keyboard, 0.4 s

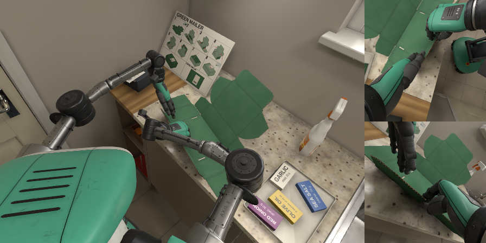R 29 754 555, 15 98 11, 79 -18 59, 0, tips 16 41 124, 22 54 126, 4 52 124, -12 49 121, -28 49 110. L -92 696 664, -54 82 -17, -84 -53 8, 28, tips 55 -104 74, 27 -143 97, 5 -150 106, -18 -145 97, -40 -123 85. Base. Camera 1708, 4 76 65, 100 -5 0

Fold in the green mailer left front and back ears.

R> r7 s2 q1 L> a5 f16 s6 q1
